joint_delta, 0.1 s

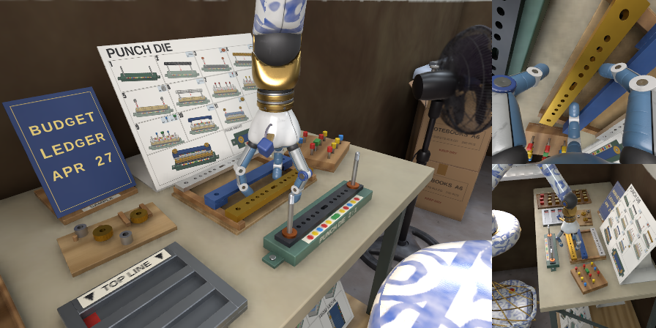R joints -20 42 -39 111 40 41 -46, 487 -78 832, 0 0 -100, 100 6 0, 77, tips 0 -47 146, 40 23 146, -40 24 147. Torso joints 519. Base. Camera 158 301 1126, 65 -61 -44, -69 -72 -2

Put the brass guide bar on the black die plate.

R500500500500500500500487t500510501i492496500m508495500 B500500500
